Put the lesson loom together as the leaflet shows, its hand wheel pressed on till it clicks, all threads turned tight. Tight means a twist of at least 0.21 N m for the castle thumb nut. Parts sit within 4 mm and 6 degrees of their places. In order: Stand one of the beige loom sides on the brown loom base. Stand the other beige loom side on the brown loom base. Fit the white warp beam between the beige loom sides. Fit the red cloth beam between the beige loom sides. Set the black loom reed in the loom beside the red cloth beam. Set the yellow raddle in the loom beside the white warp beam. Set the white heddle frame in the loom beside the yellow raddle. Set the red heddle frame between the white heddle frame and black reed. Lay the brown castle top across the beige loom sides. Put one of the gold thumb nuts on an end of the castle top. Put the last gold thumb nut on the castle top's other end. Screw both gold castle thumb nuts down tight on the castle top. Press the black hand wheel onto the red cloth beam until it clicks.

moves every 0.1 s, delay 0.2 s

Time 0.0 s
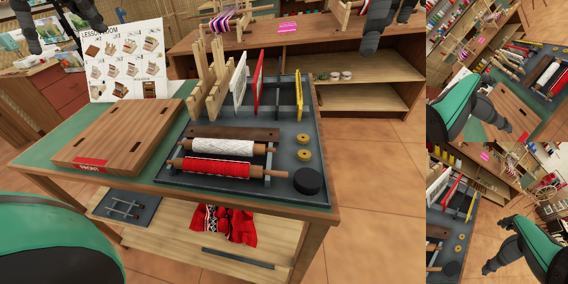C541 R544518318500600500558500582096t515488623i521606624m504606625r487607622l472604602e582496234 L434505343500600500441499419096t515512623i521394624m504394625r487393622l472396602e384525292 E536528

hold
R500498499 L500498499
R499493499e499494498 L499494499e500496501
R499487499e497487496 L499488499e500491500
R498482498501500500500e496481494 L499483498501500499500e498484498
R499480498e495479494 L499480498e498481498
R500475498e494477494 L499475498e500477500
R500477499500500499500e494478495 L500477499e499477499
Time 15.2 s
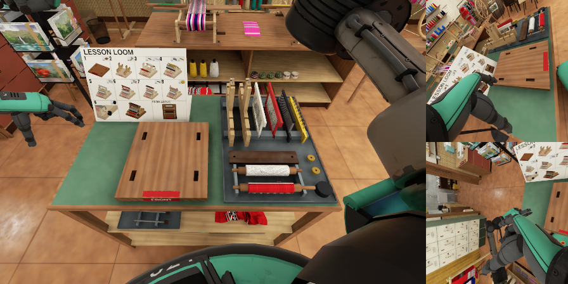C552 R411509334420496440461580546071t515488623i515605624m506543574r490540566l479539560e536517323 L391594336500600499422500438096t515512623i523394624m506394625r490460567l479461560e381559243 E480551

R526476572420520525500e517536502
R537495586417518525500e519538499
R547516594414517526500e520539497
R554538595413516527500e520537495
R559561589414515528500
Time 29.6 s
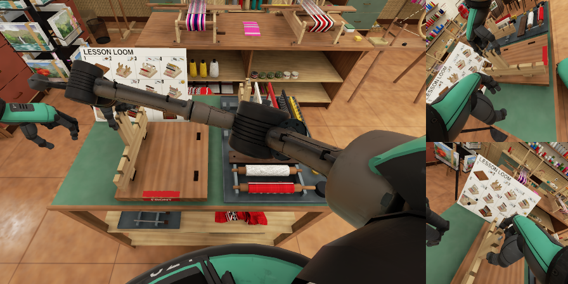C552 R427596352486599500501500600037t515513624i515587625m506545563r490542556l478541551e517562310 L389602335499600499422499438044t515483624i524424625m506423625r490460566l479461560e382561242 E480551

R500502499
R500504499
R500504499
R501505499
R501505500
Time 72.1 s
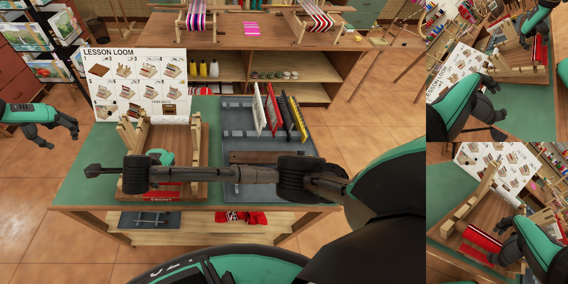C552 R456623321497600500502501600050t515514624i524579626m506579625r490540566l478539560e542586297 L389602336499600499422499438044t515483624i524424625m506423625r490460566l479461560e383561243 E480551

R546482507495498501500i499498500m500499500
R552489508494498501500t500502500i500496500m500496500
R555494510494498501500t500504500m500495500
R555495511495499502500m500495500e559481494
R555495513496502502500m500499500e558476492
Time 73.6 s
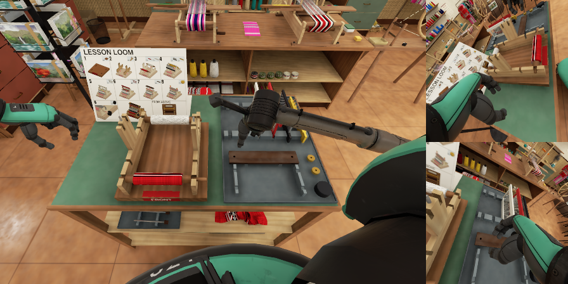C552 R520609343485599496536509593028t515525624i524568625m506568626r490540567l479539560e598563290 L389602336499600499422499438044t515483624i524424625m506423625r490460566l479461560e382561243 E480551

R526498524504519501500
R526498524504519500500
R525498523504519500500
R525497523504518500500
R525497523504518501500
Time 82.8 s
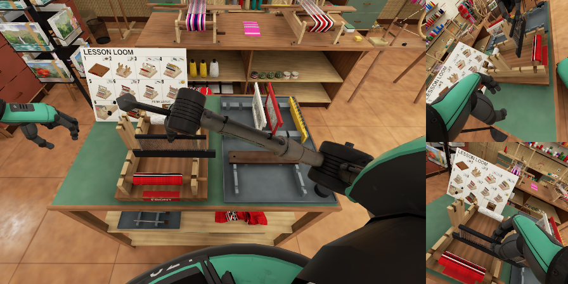C552 R466596335471596500502500600003t515536624i523554625m506554625r490543556l478541551e559581300 L389602335499600499422499438044t515483624i524424625m506423625r490460566l479461560e383561242 E480551

R489505500
R495504499
hold
hold
hold
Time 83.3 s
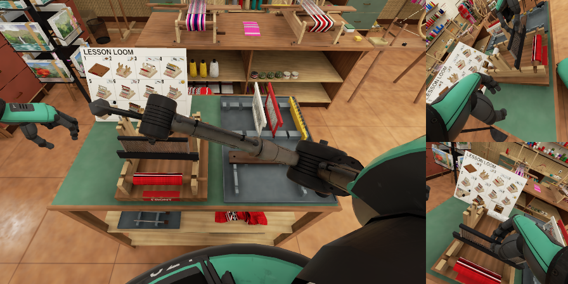C552 R455599335470595501501500600003t515536624i524554626m505553625r490543556l478541551e550582301 L389602335499600499422499438044t515483624i524424625m506423625r490460566l479461560e382561242 E480551

R500501501500500499500
R499503501500499499500
R499504501500499499500
R499504500500499499500
R500502500500499499500
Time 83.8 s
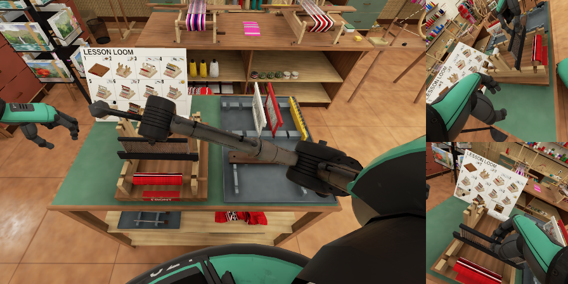C552 R454600335471596500501500600003t515536624i524554626m505553625r490543556l478541551e550582301 L389602335499600499422499438044t515483624i524424625m506423625r490460566l479461560e382561242 E480551

hold
hold
hold
R500500500
hold
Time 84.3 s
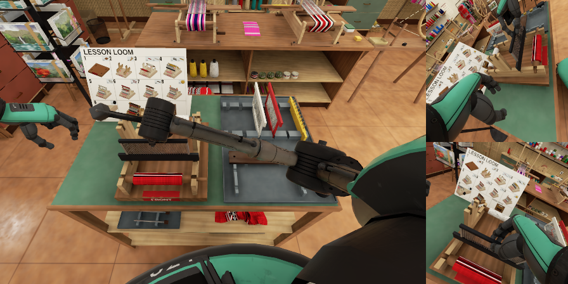C552 R454601335472596500500500600003t515536624i524554626m505553625r490543556l478541551e550582301 L389602335499600499422499438044t515483624i524424625m506423625r490460566l479461560e382561242 E480551

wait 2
R500499500
R500499500500499500500t500515495i499493497m500491495
R500499501500499501500
hold
R501499500
hold
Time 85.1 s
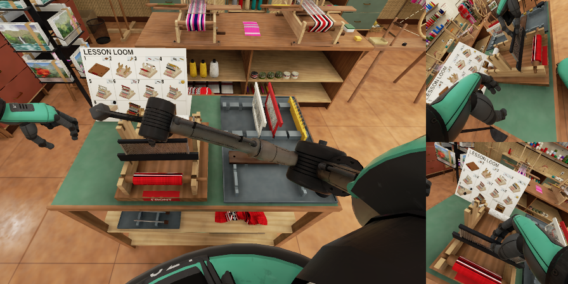C552 R454601336472596500499500600003t514535624i524554625m506553625r490543556l478541551e550582301 L389602335499600499422499438044t515483624i524424625m506423625r490460566l479461560e382561242 E480551

hold
hold
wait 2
R501500499500501500500
R502500499500502500500
R502501498
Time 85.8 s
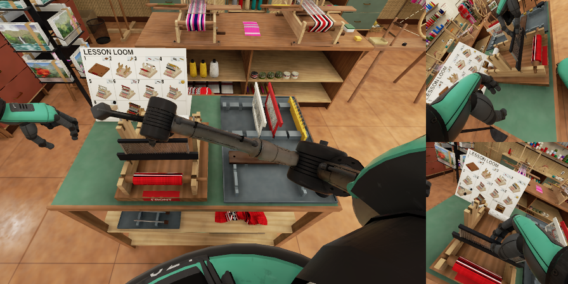C552 R454601336471596500499500600003t514535624i524554625m506553625r490543556l478541551e550582301 L389602335499600499422499438044t515483624i524424625m506423625r490460566l479461560e382561242 E480551

R502500499500501500500
hold
hold
hold
hold
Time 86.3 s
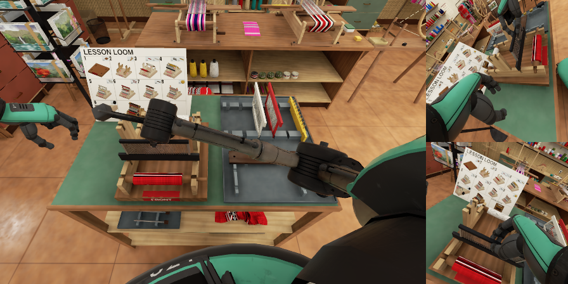C552 R455601335471596500501500600003t514535624i524554625m506553625r490543556l478541551e550583301 L389602335499600499422499438044t515483624i524424625m506423625r490460566l479461560e382561242 E480551

R500500500
R499501501
R500502501
R500504500
R501505500
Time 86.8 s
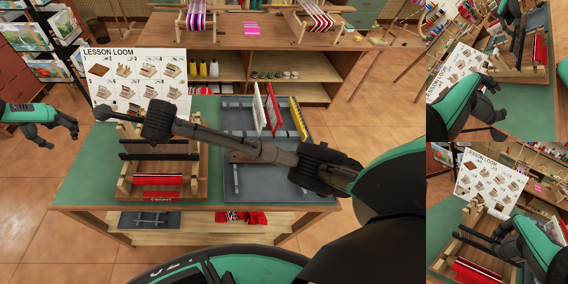C552 R455602336471596500501500600003t514535624i524554625m506553625r490543556l478541551e550583301 L389602335499600499422499438044t515483624i524424625m506423625r490460566l479461560e382561242 E480551

R500505500
R500505500500501500500
R500505499
R500505499
R500505499
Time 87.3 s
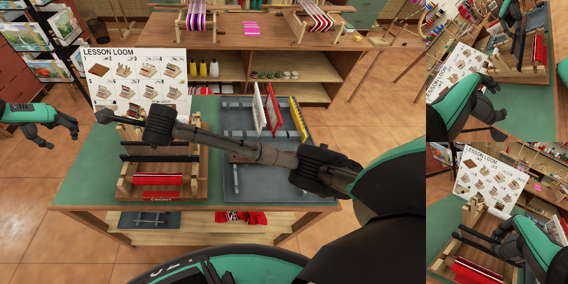C552 R455605336471596500502500600003t514535624i524554625m506553625r490543556l478541551e551583300 L389602335499600499422499438044t515483624i524424625m506423625r490460566l479461560e382561242 E480551

R500505499501500500500
R501505499
R501505500
R500505500
R500505499
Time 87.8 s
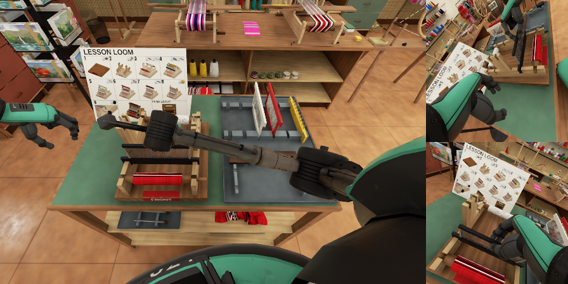C552 R455608335471596501502499600003t514535624i524554625m506553625r490543556l478541551e551584299 L389602335499600499422499438044t515483624i524424625m506423625r490460566l479461560e382561242 E480551

R500505499501500500500
R500504499
hold
hold
hold
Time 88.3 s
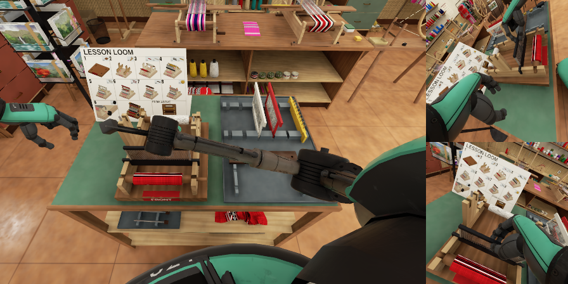C552 R455610335471596502502498600002t514535624i524553625m506553625r490543556l478541551e552585298 L389602336499600499422499438044t515483624i524424625m506423625r490460566l479461560e382561243 E480551

R500500500
hold
hold
R500500500
R500499500
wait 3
Rt501514495i498494498
R500500500t500507498i499497499m500496498
R500501500t500499500i501500500m500501500
Ri500501500
Rt500499500i500502500m500502500
R500501500t500498500i500502500m500502500
Rt500497500i500504500m500503500
Rt500494500i500508500m500508500r500499502l500499503
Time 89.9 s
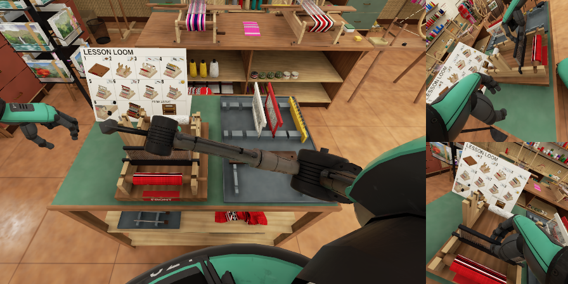C552 R455610335471596502502498600006t514533625i524555625m506555625r490543556l478541551e551585298 L389602336499600499422499438044t515483624i524424625m506423625r490460566l479461560e382561243 E480551

Rt501497500r500498506
Rm500506500r500499504l501497504
Ri500502500l501499504
Rr500498504l501499504
hold
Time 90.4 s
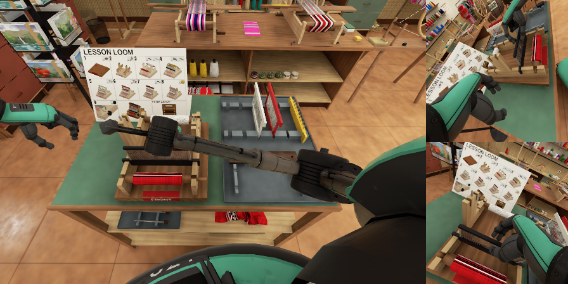C552 R455610335471596502502498600019t515529625i524563625m506563625r490541560l478540554e552585298 L389602335499600499422499438044t515483624i524424625m506423625r490460566l479461560e382561242 E480551

hold
R500494500r500500502l500500502
R501487500
R501475500r500501501
R503465502t500498500i500503500m501503500r500501501
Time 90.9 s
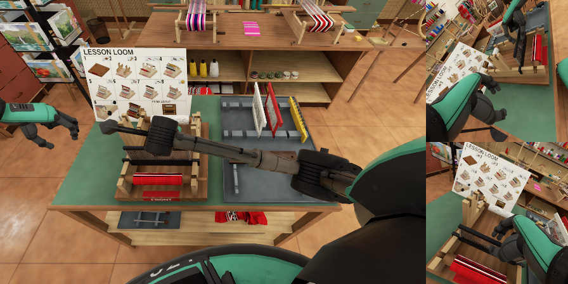C552 R455609335471596502502498600020t515529625i524564625m506564625r490539565l479539559e551585298 L389602335499600499422499438044t515483624i524424625m506423625r490460566l479461560e382561242 E480551

R511459505500500499500t500493500i500507500m501507500
R520459509499500498500e505486514
R531465514499500497500m500504500e516485513
R541474518499500496500e526487509
R548485521499502496500e533490503
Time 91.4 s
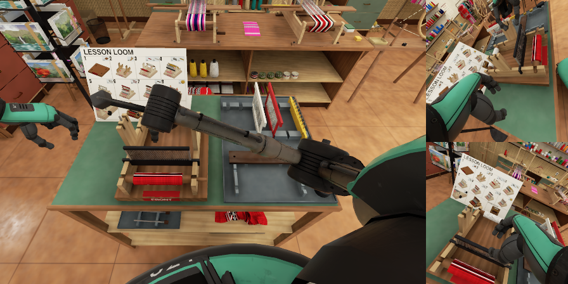C552 R459592337472596502502499600031t515524625i524570625m507570625r490540566l479539560e551581303 L389602336499600499422499438044t515483624i524424625m506423625r490460566l479461560e383561243 E480551

R550491523499505497500e536491499
R550497523499508498500
R550501523500511498500
R549505523500515498500
R548507523500517499500
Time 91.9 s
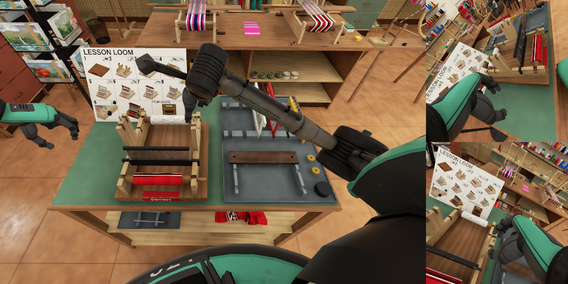C552 R483585347477597502508500600034t515522624i524571625m507571625r490540566l479539560e567575303 L389602336499600499422499438044t515483624i524424625m506423625r490460566l479461560e382561242 E480551

R547509522501519500500
R546510522501519500500e523494490
R545510522501519500500e520493492
R545510522501520500500
R546510521501520500500
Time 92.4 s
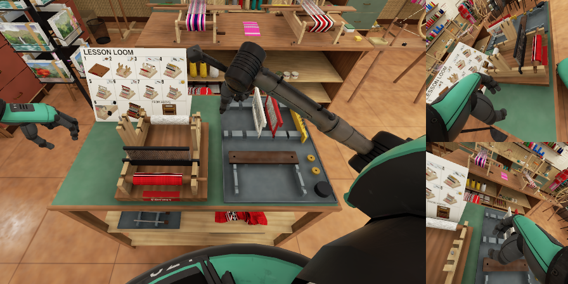C552 R508589359479597509537500593034t515522624i524571625m507571625r490540566l479539560e581573298 L389602336499600499422499438044t515483624i524424625m506423625r490460566l479461560e382561243 E480551

R546509521501519500500
R545510521501519499500
R545510522500520499500
R545510522500520500500e507495498
R545510522501519500500
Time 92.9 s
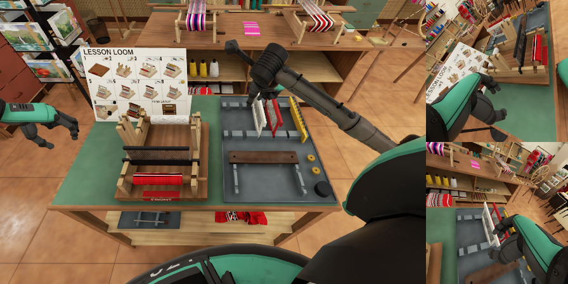C552 R532594370483597516566499575034t515522624i524571625m507571625r490540566l479539560e589571293 L389602335499600499422499438044t515483624i524424625m506423625r490460566l479461560e382561243 E480551

R546510521501519500500
R545510521501519500500
R545509522501519500500
R545509522501519500500
R545510522501520500500
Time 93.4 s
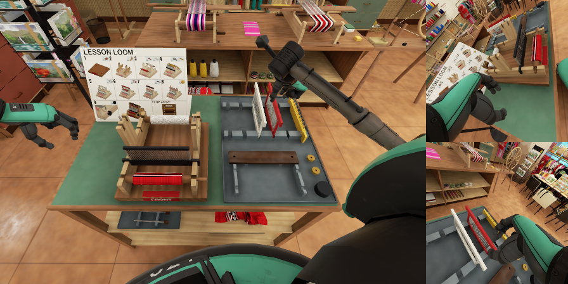C552 R556599381489597521588499548034t515522624i524571625m507571625r490540566l479539560e591570292 L389602335499600499422499438044t515483624i524424625m506423625r490460566l479461560e382561242 E480551

R544511522501520500500e492497511
R543515521501519500500
R541521520501517499500
R533531516501514499500
R524538512501510499500
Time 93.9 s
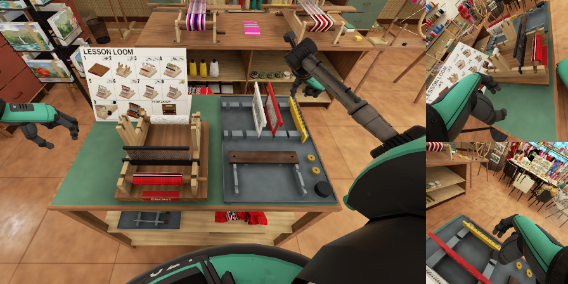C552 R579605392496597525599500515034t515522624i524571625m507571625r490540566l479539560e587569297 L389602335499600499422499438044t515483624i524424625m506423625r490460566l479461560e382561242 E480551

R514539507501506500500
R507534504501503500500
R502524501
R500514500
R500506500
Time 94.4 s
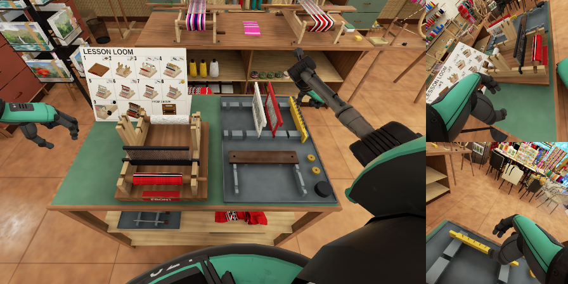C552 R591623398501597525600500499034t515522624i524571625m507571625r490540566l479539560e579571301 L389602335499600499422499438044t515483624i524424625m506423625r490460566l479461560e382561242 E480551

R499502500
hold
hold
hold
R500509500500501500500
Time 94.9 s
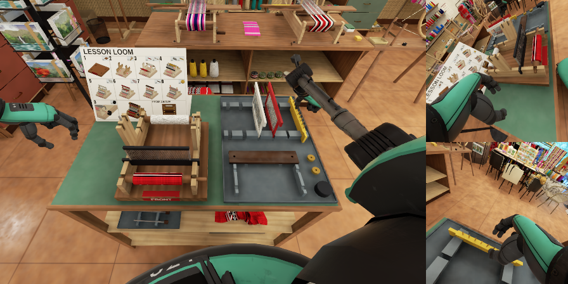C552 R591627398501597526600499499034t515522624i524571625m507571625r490540566l479539560e578572301 L389602335499600499422499438044t515483624i524424625m506423625r490460566l479461560e382561242 E480551

R500519499
R500525499500500501500
R500525500500500501500t500504500i500498500m500498500
R500523500t500507500i500495500m500495500
R500519500
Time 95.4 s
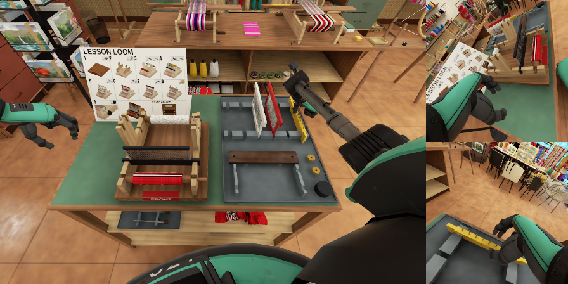C552 R591635398500597526600500498034t515522624i524571625m507571625r490540566l479539560e576573302 L389602335499600499422499438044t515483624i524424625m506423625r490460566l479461560e382561242 E480551

R500510500t500505500i500495500m500495500
Rt500505500i500495500m500495500
Ri500495500m500495500
Rt500505500i500495500m500495500
R500501500t499500500i500495500m500495500
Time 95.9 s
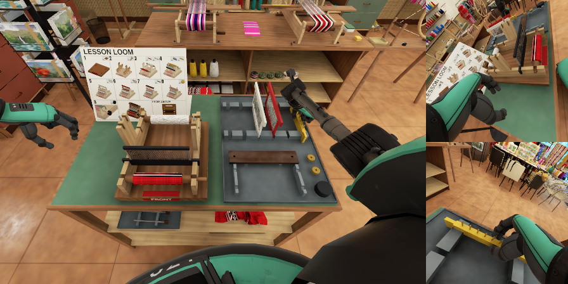C552 R591641398500597526600500498017t515531625i524563625m507564625r490540566l479539560e572574303 L389602336499600499422499438044t515483624i524424625m506423625r490460566l479461560e382561243 E480551

Ri500495500m500495500
Rt500499499i499495500m500495500
Rt500505499i499499500m500499500
Rt501512497i499497498m499498498r500500499l500500498
Rt502517495i499495497m499495497r500500497l501500497
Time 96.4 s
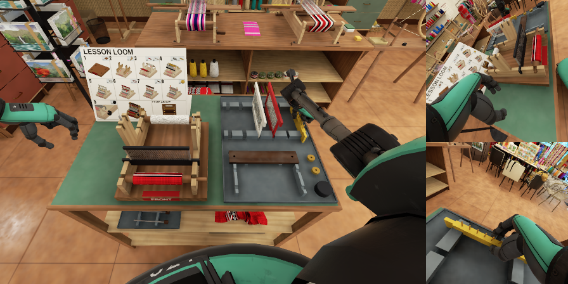C552 R591641398500597526600500498012t515531624i524557626m507558626r490540566l479539560e572574303 L389602335499600499422499438044t515483624i524424625m506423625r490460566l479461560e382561243 E480551

R500500500t502518494i499493497m499494496
R501494500t501513496i499494498m500494497r500500497l501501497
R501487500t501510497i499494498m500495498r500500497
R501474500l500500498e512494498
R500463500r500500497l500500498e516492498
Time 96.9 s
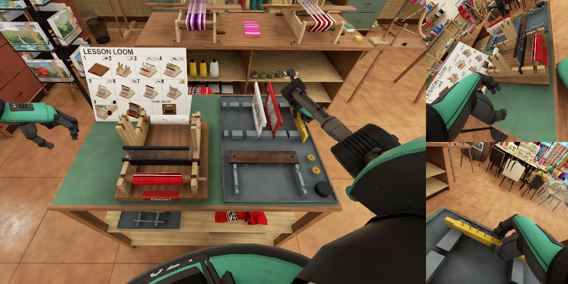C552 R591640398500597526600500498009t515534624i524558625m506558625r490540562l479539556e572574302 L389602335499600499422499438044t515483624i524424625m506423625r490460566l479461560e382561242 E480551

R500452500t501511497l500500498e517490498
R499448500t501512496i498493498m500494497r500501497l500501498e516490499
R496448499500497500500t501514496m500493497l500501498e516489499
R492455498500494500500t501515495i498492497
R486467497500489500500m499493497r499501499l500501499
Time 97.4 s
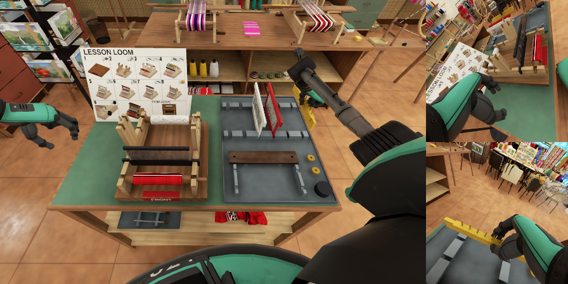C552 R590619398500597526600500498009t515534624i524558625m507558625r490541558l479540553e580570301 L389602335499600499422499438044t515483624i524424625m506423625r490460566l479461560e382561243 E480551

R480479495500486500500l500501499
R476489494499483500500
R474496493499481500500r500501499
R473499493500480501500
R473499493500480501500
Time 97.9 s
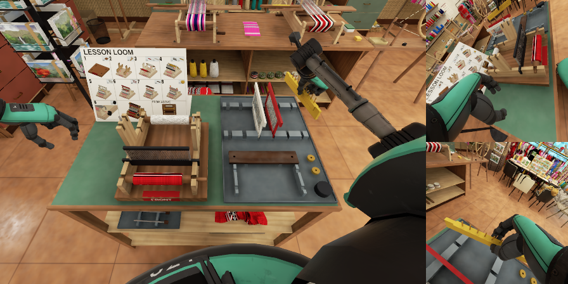C552 R581606396495597525598500521009t515534624i523558625m506558625r490542557l478542551e587568298 L389602336499600499422499438044t515483624i524424625m506423625r490460566l479461560e382561243 E480551

R473499493500480500500
R474499493500481500500
R474500494500481501500
R474499494500480501500e509495494
R473499494500480500500e509494495
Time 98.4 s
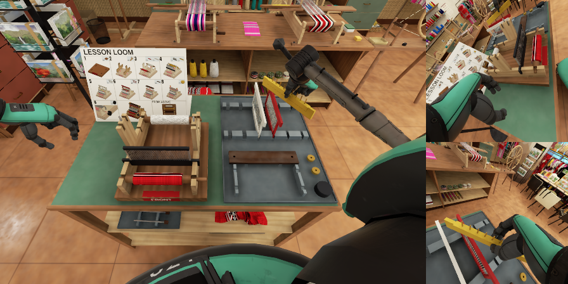C552 R567606392487597522584500554009t515534624i523558625m506558625r490543556l478542551e592568293 L389602335499600499422499438044t515483624i524424625m506423625r490460566l479461560e382561243 E480551

R473499493500481500500
R473500493500481500500
R474499494500480501500
R474499494500480501500
R474499494500481501500
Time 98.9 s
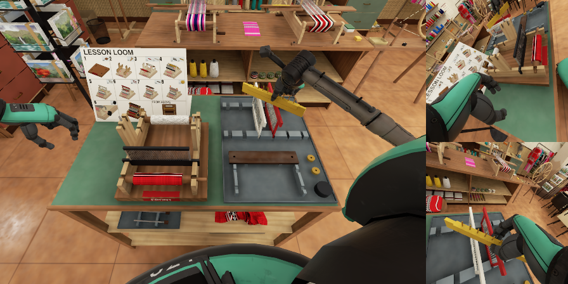C552 R553606389480597516561500579009t514534624i523558625m506558625r490543556l478542551e595567290 L389602336499600499422499438044t515483624i524424625m506423625r490460566l479461560e382561243 E480551

R473499493500481500500
R472499493500480500500
R470499494500480500500
R467500494500481501500
R461501494500483501500
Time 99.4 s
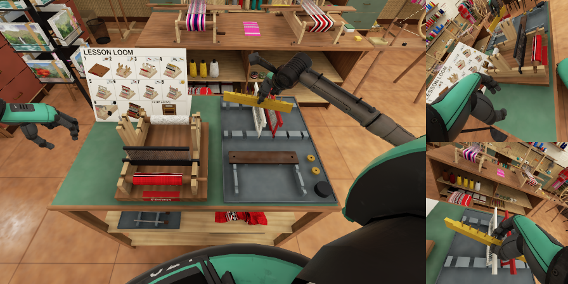C552 R539606386476597508530500596009t514534624i523558625m506558625r490543556l478542551e596566290 L389602336499600499422499438044t515483624i524424625m506423625r490460566l479461560e382561242 E480551

R454502493500485501500
R448502494500489500500
R445503495500493500500
R443503495e464513516
R443504495
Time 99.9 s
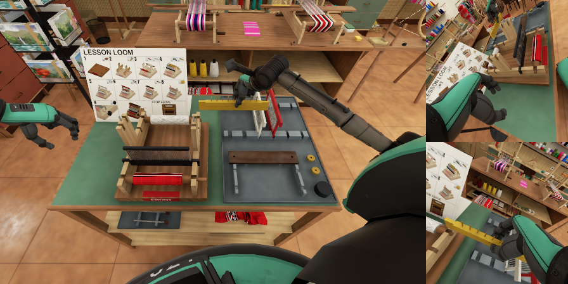C552 R516607383474597501504500600009t514534624i523558625m506558625r490543556l478542551e588571295 L389602336499600499422499438044t515483624i524424625m506423625r490460566l479461560e382561243 E480551

R443503496
R443504495
R444504494
R445504490
R447504486
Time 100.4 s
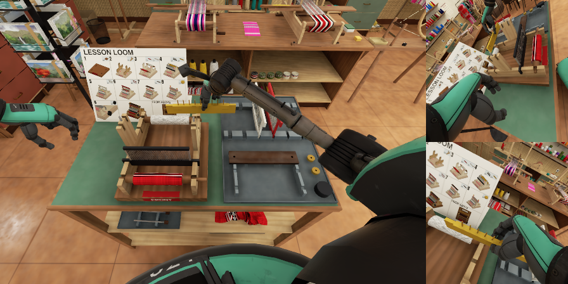C552 R486609381474597500502500600009t514534624i523558625m506558625r490543556l478542551e567577302 L389602336499600499422499438044t515483624i524424625m506423625r490460566l479461560e382561242 E480551

R451505481e466503502
R460506481
R469508483
R481508488
R490508493
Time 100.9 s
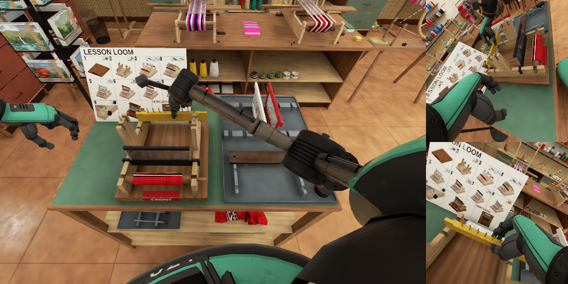C552 R462612373474597501503500600009t514534624i523558625m506558625r490543556l478542551e548579304 L389602335499600499422499438044t515483624i524424625m506423625r490460566l479461560e383561242 E480551

Rt501514496m500492497
R499501499500499501500
hold
hold
hold
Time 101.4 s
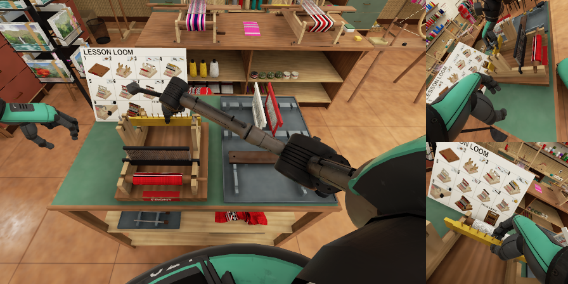C552 R458615371474597500502500600009t514534624i523558625m507558625r490543556l478542551e544580303 L389602335499600499422499438044t515483624i524424625m506423625r490460566l479461560e382561242 E480551

R501501499
R501503499500501500500
R500504499
R500504499
hold
hold
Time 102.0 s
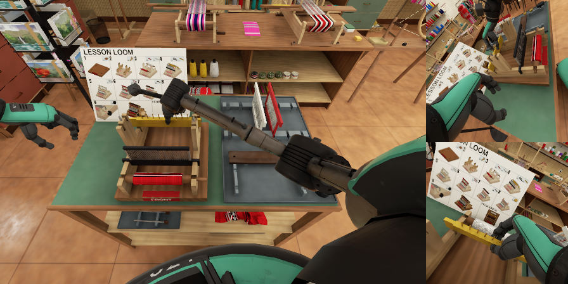C552 R458616371474596501503500600009t514534624i523558625m507558625r490543556l478542551e544581303 L389602335499600499422499438044t515483624i524424625m506423625r490460566l479461560e382561242 E480551

Ri499493498m499492496
hold
hold
R500500500500501500500
R501501499
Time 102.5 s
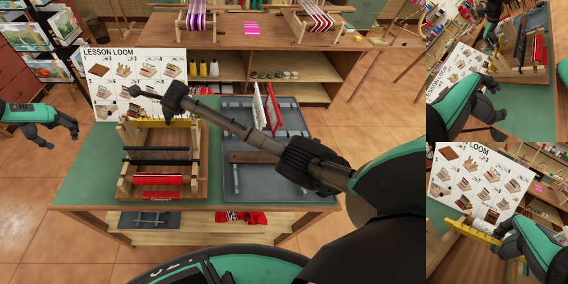C552 R458616371474596501503500600009t514534624i523558625m506558625r490543556l478542551e544581303 L389602335499600499422499438044t515483624i524424625m506423625r490460566l479461560e382561242 E480551

R501503499500501500500
R501504500
R500505500
R500505500
R500506500
